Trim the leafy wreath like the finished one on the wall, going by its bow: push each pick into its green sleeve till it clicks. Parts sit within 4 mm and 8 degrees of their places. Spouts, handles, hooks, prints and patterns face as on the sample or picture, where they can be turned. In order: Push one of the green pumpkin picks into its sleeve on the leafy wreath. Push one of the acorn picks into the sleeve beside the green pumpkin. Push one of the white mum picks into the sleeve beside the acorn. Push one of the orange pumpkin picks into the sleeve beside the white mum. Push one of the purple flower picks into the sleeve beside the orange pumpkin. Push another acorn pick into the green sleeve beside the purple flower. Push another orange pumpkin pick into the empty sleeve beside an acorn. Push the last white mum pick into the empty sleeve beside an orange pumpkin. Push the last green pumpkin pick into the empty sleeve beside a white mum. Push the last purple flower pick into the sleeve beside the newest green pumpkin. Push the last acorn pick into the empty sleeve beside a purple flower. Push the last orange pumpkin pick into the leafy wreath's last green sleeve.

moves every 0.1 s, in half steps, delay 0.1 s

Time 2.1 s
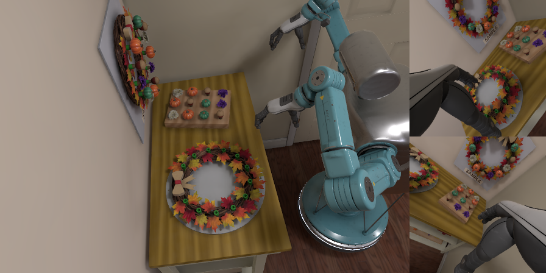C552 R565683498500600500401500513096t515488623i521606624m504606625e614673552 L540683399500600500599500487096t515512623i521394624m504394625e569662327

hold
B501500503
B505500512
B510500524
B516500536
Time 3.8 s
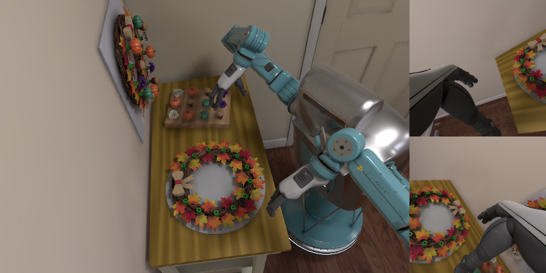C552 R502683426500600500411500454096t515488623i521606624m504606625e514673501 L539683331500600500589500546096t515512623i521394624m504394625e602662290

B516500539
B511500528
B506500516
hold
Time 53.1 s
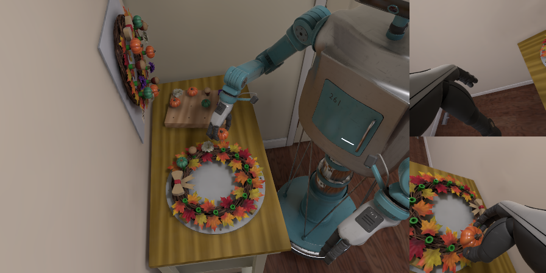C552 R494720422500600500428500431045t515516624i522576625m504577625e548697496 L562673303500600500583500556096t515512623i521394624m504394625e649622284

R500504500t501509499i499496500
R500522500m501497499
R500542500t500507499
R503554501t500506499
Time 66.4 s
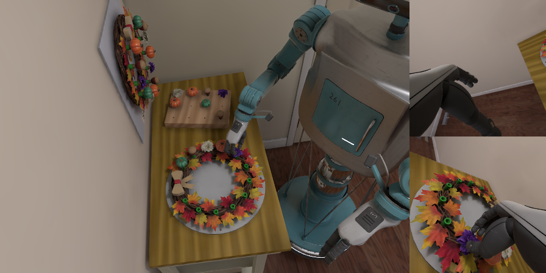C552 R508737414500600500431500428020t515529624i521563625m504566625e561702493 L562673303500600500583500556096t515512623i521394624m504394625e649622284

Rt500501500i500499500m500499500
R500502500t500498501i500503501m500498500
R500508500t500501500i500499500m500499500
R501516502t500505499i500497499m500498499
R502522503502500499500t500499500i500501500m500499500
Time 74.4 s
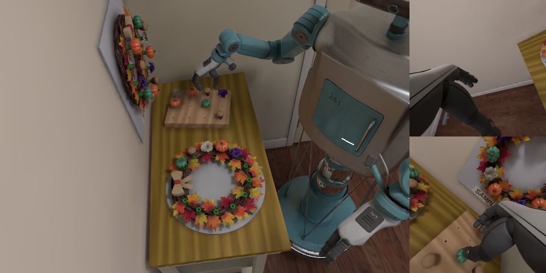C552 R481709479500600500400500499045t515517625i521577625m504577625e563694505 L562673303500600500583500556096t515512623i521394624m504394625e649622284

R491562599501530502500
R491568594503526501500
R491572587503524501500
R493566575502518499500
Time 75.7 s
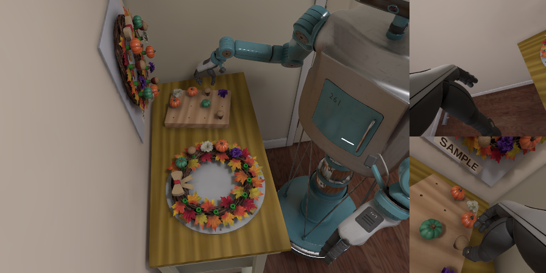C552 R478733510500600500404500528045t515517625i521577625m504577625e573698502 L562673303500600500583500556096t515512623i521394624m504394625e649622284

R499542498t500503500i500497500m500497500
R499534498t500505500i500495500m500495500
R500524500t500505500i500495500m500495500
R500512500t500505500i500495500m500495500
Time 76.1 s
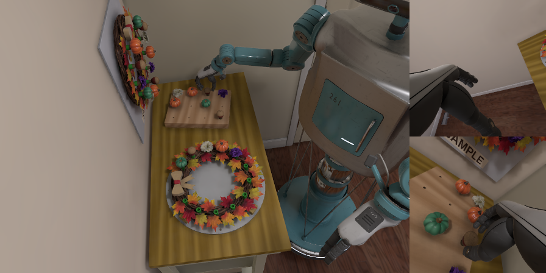C552 R478742509500600500404500528040t515519625i521574625m504574625e574699499 L562673303500600500583500556096t515512623i521394624m504394625e649622284

R500504500t500505500i500495500m500495500
Rt500502500i500498500m500499500
Rt500504499i500497500m500498500
Rt500508498i499495499m500498499
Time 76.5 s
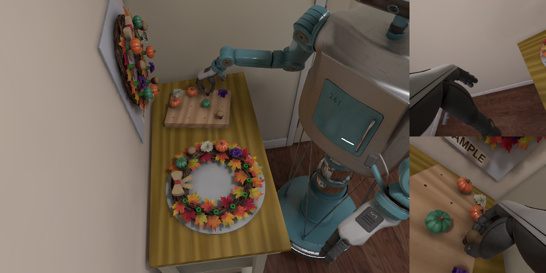C552 R478743509500600500404500528030t515524625i521569625m504569625e574700499 L562673303500600500583500556096t515512623i521394624m504394625e649622284

Rt500505499i500496499
Rt500505499
R500488500t500506499i500496499
R500470500t500507499i499495499m500497500
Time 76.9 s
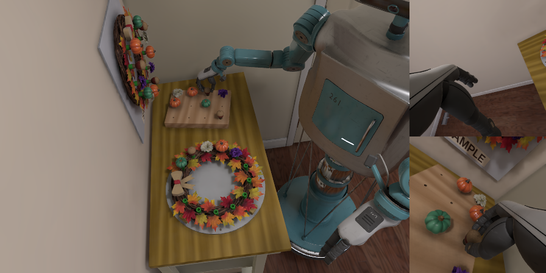C552 R478743509500600500404500528028t515525624i521568625m504568625e574700499 L562673303500600500583500556096t515512623i521394624m504394625e649622284

R499442498500496500500
R500416496500492500500t501508498
R499402478500484500500i500495499
R499404453499478498500t501507498
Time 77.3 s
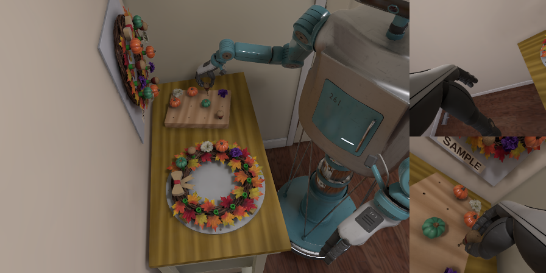C552 R478732509500600500403500526027t515526624i521568625m504568626e573697502 L562673303500600500583500556096t515512623i521394624m504394625e649622284

R499426428499472498500t500507499
R498458405500468500500
R497484392500466500500
R496494386500464500500
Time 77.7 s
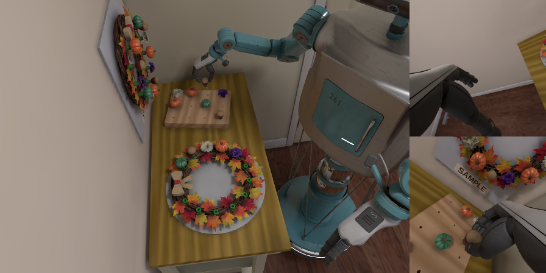C552 R478717495500600500400500507027t515526624i521568625m504568626e569694506 L562673303500600500583500556096t515512623i521394624m504394625e649622284

R497500387499462498500t500506499i500496499
R497500392497462499500t500505499
R498500394498462501500i500497499m501498499
R499500395498462501500t500504499
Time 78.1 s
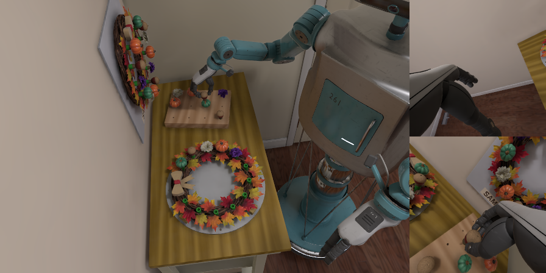C552 R477717472500600501402500481027t515525625i521568625m504568626e562694505 L562673303500600500583500556096t515512623i521394624m504394625e649622284

R503500398499460498500
R507500400499460498500t500505499
R511500400498462501500t501508498i499496499
R515500400498462501500t501509498i499495499m500497499
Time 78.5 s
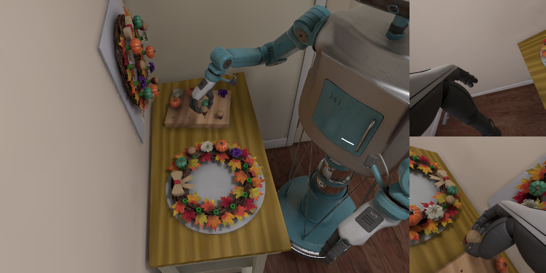C552 R477717451500600501411501454028t515525624i521568625m504568625e552694502 L562673303500600500583500556096t515512623i521394624m504394625e649622284

R523500398498462501500
R533500399497462499500t500509498i500494499
R546498401497462499500
R559498408500462500500
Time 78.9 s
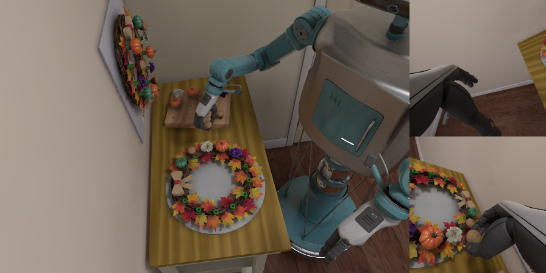C552 R482717430500600500427500432027t515526624i521568625m504568625e544695496 L562673303500600500583500556096t515512623i521394624m504394625e649622284

R574500418500464500500t501509498
R588500431499466498500
R597500440497468499500t501508498i499495499e514520476
R598500446497472499500
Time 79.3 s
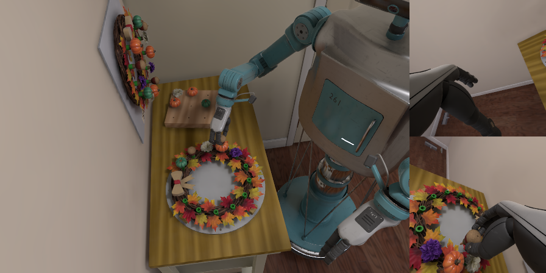C552 R496717412500600501447500415027t515526624i521568625m504568625e541697490 L562673303500600500583500556096t515512623i521394624m504394625e649622284

R587504454499478498500
R566510466500486500500i500495499
R538510479500492500500
R517506490
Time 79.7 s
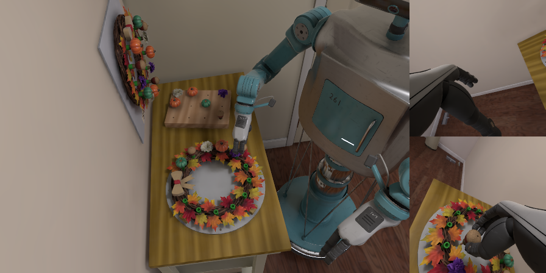C552 R514718403500600500461500408027t516526624i521568625m504568625e544701486 L562673303500600500583500556096t515512623i521394624m504394625e649622284

hold
hold
R498500501
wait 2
R500522500
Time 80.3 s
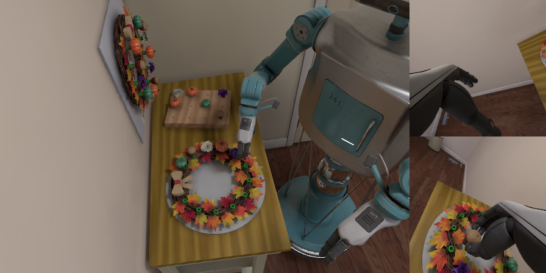C552 R516718401500600500462500407027t516526624i521568625m504568625e545701485 L562673303500600500583500556096t515512623i521394624m504394625e649622284

R500544500
R500556500
R500558500t501510498i500493498m500496499
R500556500t501517496i499488497m500494498
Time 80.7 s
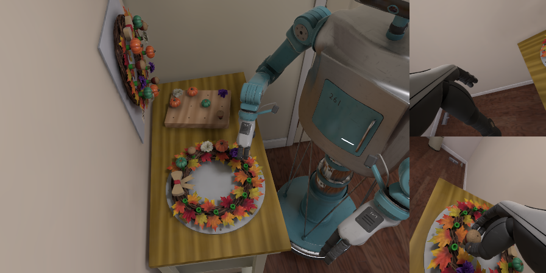C552 R516726401500600500462500407027t516526624i521568625m504568625e548702487 L562673303500600500583500556096t515512623i521394624m504394625e649622284

R501550502t502525492i499484495m500491497
R500538500t502528490i499482494m500490496
R500528500t503529490i499481494m501489496
R501524502m501489496
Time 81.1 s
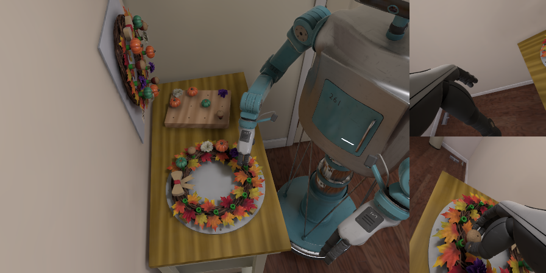C552 R516736401500600500462500407025t516527624i522567625m504567625e552702489 L562673303500600500583500556096t515512623i521394624m504394625e649622284

R503524505502500499500
R504526507503500498500
R504528507
R504528507
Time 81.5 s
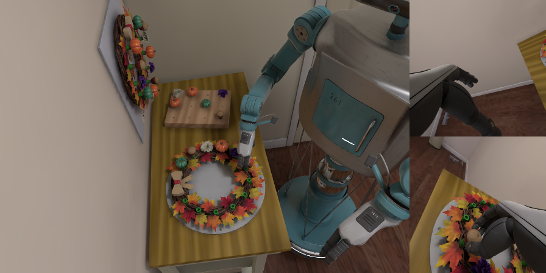C552 R516738401500600500462499407025t516527624i522566625m504567625e553702489 L562673303500600500583500556096t515512623i521394624m504394625e649622284

hold
hold
R500512504503500498500
R498498501502500499500
R500492500
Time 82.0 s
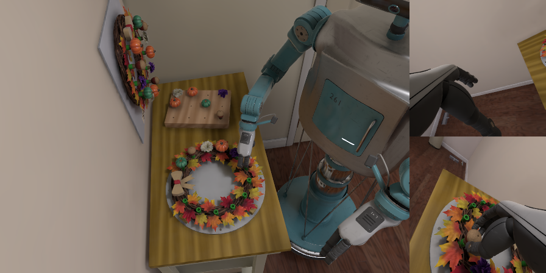C552 R516738401500600500462500407025t516527624i522566625m504567625e553702489 L562673303500600500583500556096t515512623i521394624m504394625e649622284

R500490500
hold
hold
R500496500
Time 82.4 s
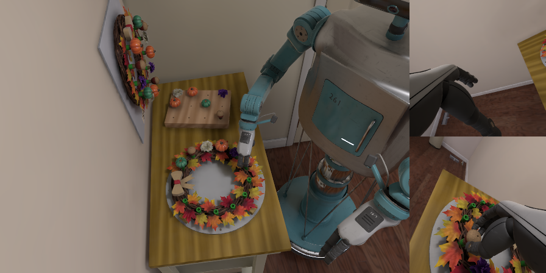C552 R516737401500600500462500407025t516527624i522566625m504567625e553702489 L562673303500600500583500556096t515512623i521394624m504394625e649622284

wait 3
R500502500
R500506500t502522493i499486496m500492497
Rt500508498i500495499m500497499
R500502500t500499500i500501500m500501500
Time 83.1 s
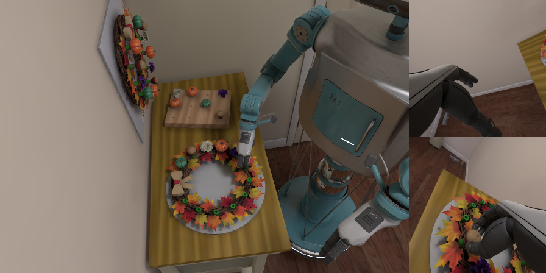C552 R516738402500600500462500407025t516527624i522567625m504567625e553702489 L562673303500600500583500556096t515512623i521394624m504394625e649622284

Rt500499500i500501500m500501500
Rt500499500i500502500m500502500
Rt500499500i500502500m500503500
R500500500t500498500i500502500
Rm500501500
R500496500t500497500i500502500m500501500
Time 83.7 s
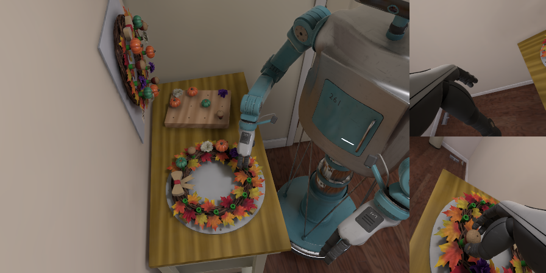C552 R516738402500600500462500407032t516523624i522570626m503571625e553702489 L562673303500600500583500556096t515512623i521394624m504394625e649622284

R500478500t500497500i499502500m500502500e499500498
R496456505e492498498
R480434522500508500500m501501500
R462424544500516500500t500498500i500502500m501502500
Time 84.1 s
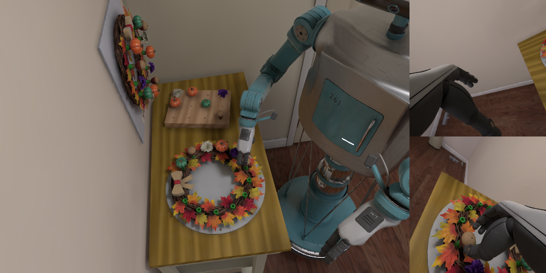C552 R516732402500600500462500408037t515521624i521572626m503573625e552702488 L562673303500600500583500556096t515512623i521394624m504394625e649622284

R450424562500520500500t500493500i500508500m500507500
R441432571500524500500t500488500i500513500m500512500
R437440576500528500500
R436446579500530500500
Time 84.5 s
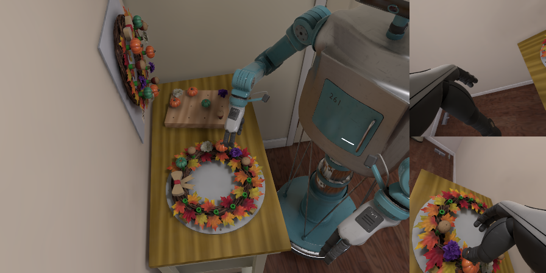C552 R505716415499600499448499415055t515512625i521582626m504582626e547697495 L562673303500600500583500556096t515512623i521394624m504394625e649622284

R434454582502532499500
R433460585502532499500e498480526
R430470589500534500500
R431478591500536500500
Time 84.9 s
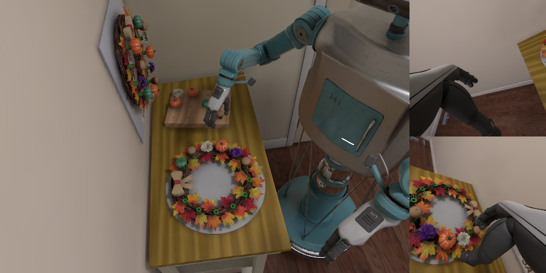C552 R491707433500600499430500429062t515509624i521585626m504585625e546691502 L562673303500600500583500556096t515512623i521394624m504394625e649622284

R430490592502538499500
R430498592503538501500
R431510591503538501500
R431520591501536502500
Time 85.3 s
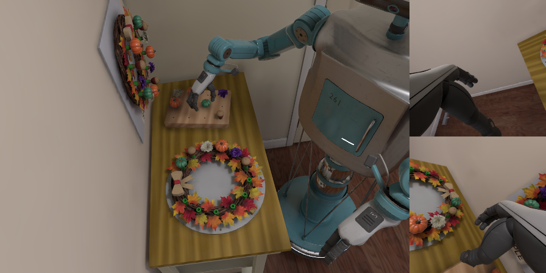C552 R477705452500600499414500450062t515509624i521585626m504585625e547689506 L562673303500600500583500556096t515512623i521394624m504394625e649622284

R433530590501536502500
R434538587501536502500
R435546584502534499500
R434552580502532499500
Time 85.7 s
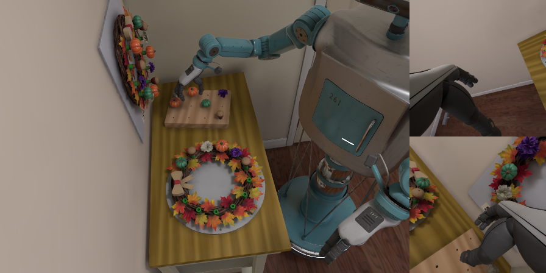C552 R463712470500600499404500474062t515509624i521585626m504585625e548689506 L562673303500600500583500556096t515512623i521394624m504394625e649622284

R434558575501530502500
R434562571501528502500
R433564565503526501500
R432562558503522501500
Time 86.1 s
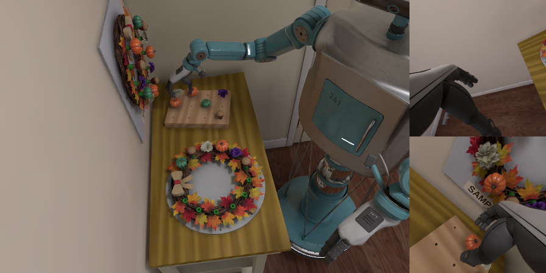C552 R450724486501600499400501495062t515509624i521586626m504585625e544689503 L562673303500600500583500556096t515512623i521394624m504394625e649622284

R443554545501516502500
R458538532501510502500
R476520515
hold
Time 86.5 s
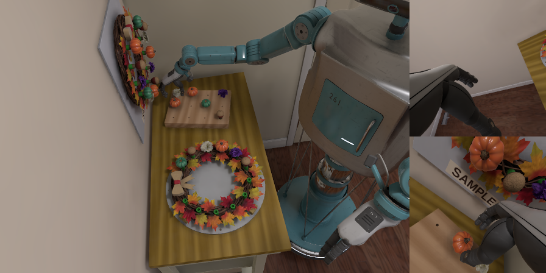C552 R439733495501600499400501505062t515509624i521586626m504585625e536688499 L562673303500600500583500556096t515512623i521394624m504394625e649622284

hold
R502500499501500502500
hold
hold
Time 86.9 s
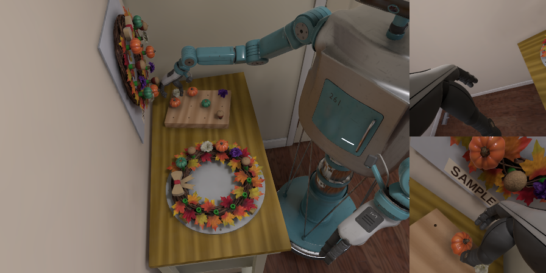C552 R439734495500600500400500505062t515509624i521586626m504585625e535688498 L562673303500600500583500556096t515512623i521394624m504394625e649622284

R499518498
R499538498
R499546498
R499542498t500504500i500498500m500497500
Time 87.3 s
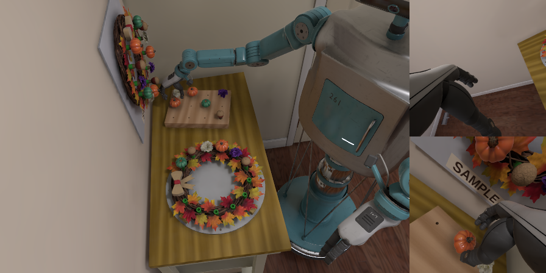C552 R439739495500600500400500505062t515509624i521586626m504585625e535689497 L562673303500600500583500556096t515512623i521394624m504394625e649622284

R499534498t500506500i500492500m500495500
R502524499t500506500i500494500m500495500
R502512499t500505500i500495500m500495500
Rt500504500i500496500m500495500
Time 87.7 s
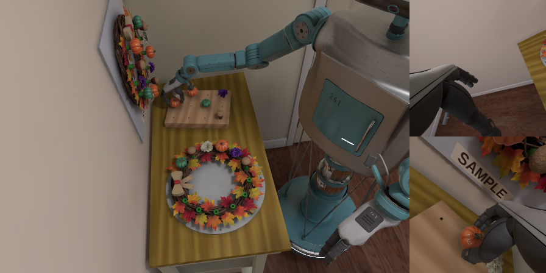C552 R439745495500600500400500505051t516514624i521579626m504580625e535690495 L562673303500600500583500556096t515512623i521394624m504394625e649622284

R500502500m500499500
Rt501515498i500490499m500496499
Rt501525495i499485497m500493498
hold
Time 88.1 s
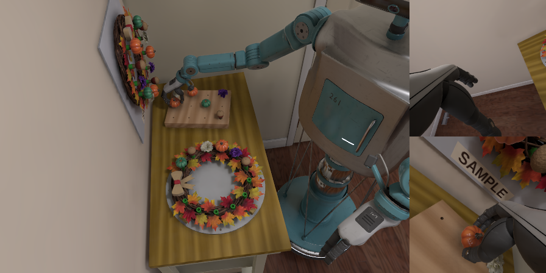C552 R439745495500600500400500505047t515516624i522577626m504578625e535690495 L562673303500600500583500556096t515512623i521394624m504394625e649622284

Rt501522496i499485497m500491498
R500490500t501517497i500488498m500493499
R500470500t502515498i500490499m500494499
R510444501500498500500t501513498i500492499m500495499
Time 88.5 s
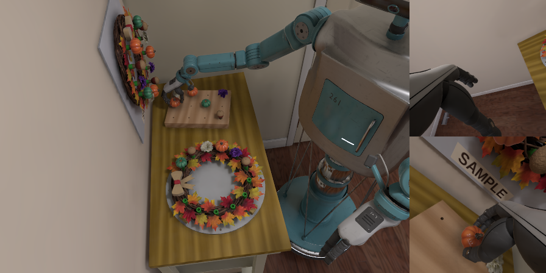C552 R439744495500600500400500505046t515516624i521576625m504577625e535690495 L562673303500600500583500556096t515512623i521394624m504394625e649622284

R530420501500494500500t501511499i499493499m501496499
R547408490500488500500t501509499i499493499
R553408473500482500500t501508499i499494499m500497499
R556424448499478498500i500495499
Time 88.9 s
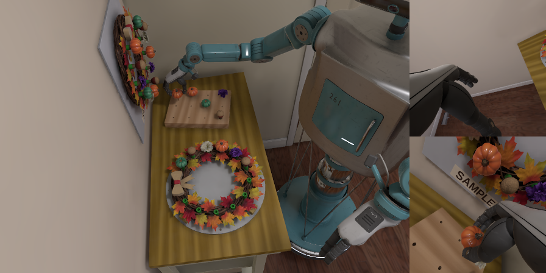C552 R446727493499600500400499499047t515515625i521577626m504577625e540688502 L562673303500600500583500556096t515512623i521394624m504394625e649622284

R555450422499476498500
R553476402499474498500t500510499i500494499
R549492395499472498500t500511498
R546498392499470498500t501512498i499493499
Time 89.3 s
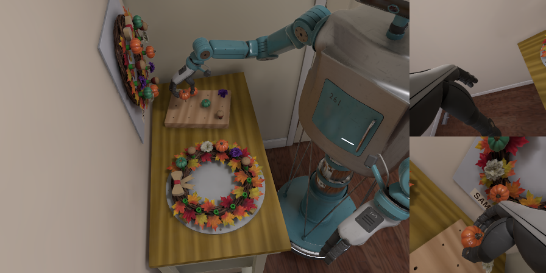C552 R457718477500600500402500482047t515515625i521577625m504577625e546689505 L562673303500600500583500556096t515512623i521394624m504394625e649622284

R545500391500468500500m501496499
R546500390500466500500
R547500391497466499500i500492499
R551500394497466499500
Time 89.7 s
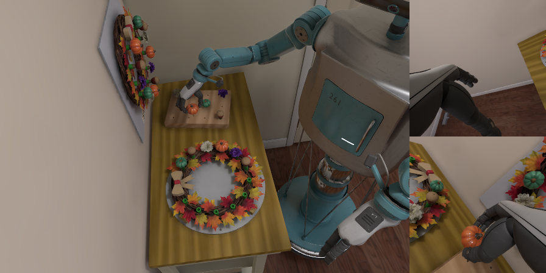C552 R466718454500600501408500460046t516516624i521577625m504577625e546691502 L562673303500600500583500556096t515512623i521394624m504394625e649622284

R552500396499466498500t500512498e489516472
R556500398500466500500
R558498399498466501500
R561500400497466499500
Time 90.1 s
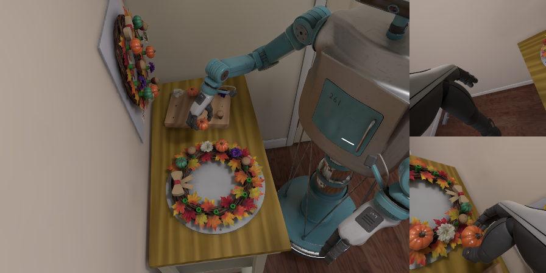C552 R477718433499600501421500439046t515516624i521577625m504577625e544694497 L562673303500600500583500556096t515512623i521394624m504394625e649622284

R562500402499468498500
R565500402499470498500
R568500405499470498500
R572498407500472500500
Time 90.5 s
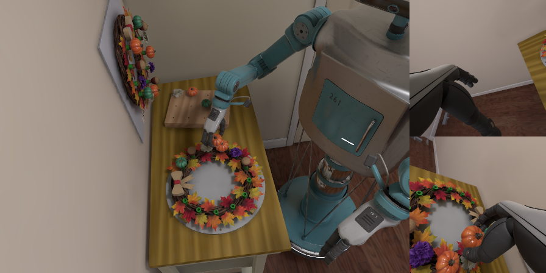C552 R490718412500600500437500423046t515516624i521577625m504577625e540697489 L562673303500600500583500556096t515512623i521394624m504394625e649622284

R574498411500474500500
R581500416497476499500
R586502425497478499500
R581504439500484500500e519522453
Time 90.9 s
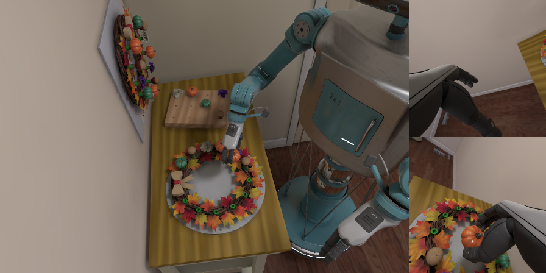C552 R506718394500600500452500412046t515516624i521577625m504577625e539701478 L562673303500600500583500556096t515512623i521394624m504394625e649622284

R563508456500488500500t502512499m500496500e521520463
R537510472
R517506489499496498500
hold
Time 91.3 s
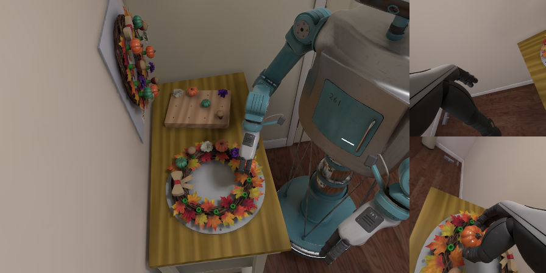C552 R518720386500600500458500409046t516516624i521577625m504577626e542704470 L562673303500600500583500556096t515512623i521394624m504394625e649622284

Rt500511499i499493499
Rt500510499
R498504501i499494499m500497499
R498522501
R500542500
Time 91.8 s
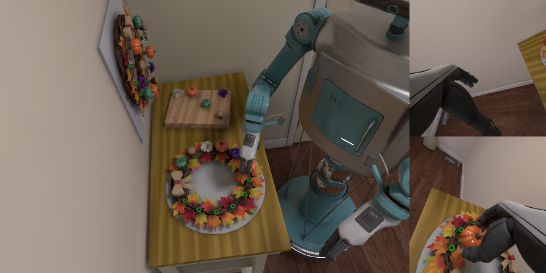C552 R518720386500600500459500409047t516515625i521577625m504577626e542705470 L562673303500600500583500556096t515512623i521394624m504394625e649622284

R500556500
R500558500t500513498i500492499m500496499
R500556500t501520496i500487498m500493499
R500550500t502528493i500482496m500491498
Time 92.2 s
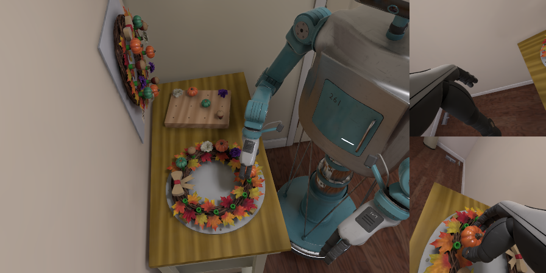C552 R518730386500600500459500409047t516516625i521577625m504577625e546705473 L562673303500600500583500556096t515512623i521394624m504394625e649622284

R500538500t502531492i499480496m501490497
R500528500t502531491i499479495m501489497
R501524502t502531492
R502524503502502499500
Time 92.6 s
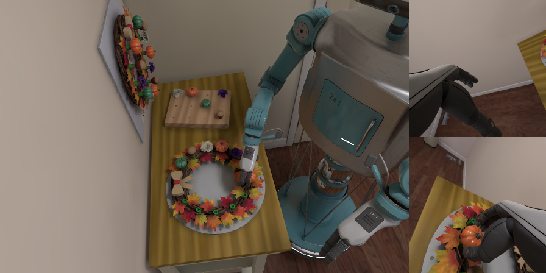C552 R518739386500600500459500409045t516517624i521576625m504577625e549706475 L562673303500600500583500556096t515512623i521394624m504394625e649622284

R501526506504502500500
R500530509506500499500
R500530509
hold
